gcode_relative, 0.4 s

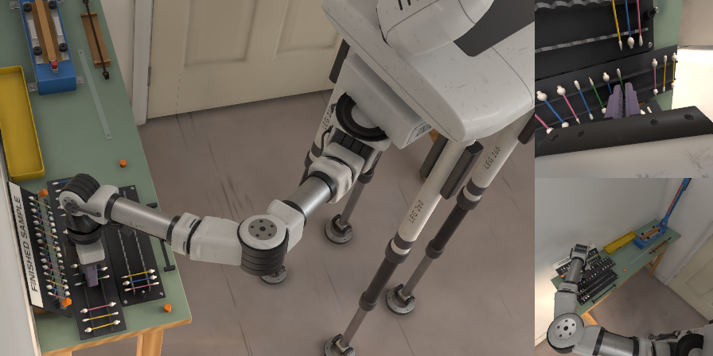R 810 -130 823, 12 32 -94, 29 90 34, 7. Camera 1195 551 2441, -44 -34 -83, -77 62 15

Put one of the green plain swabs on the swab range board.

G91 G1 X0.0 Y0.1 Z3.8 A0.0 B0.0 C0.0 S0.5
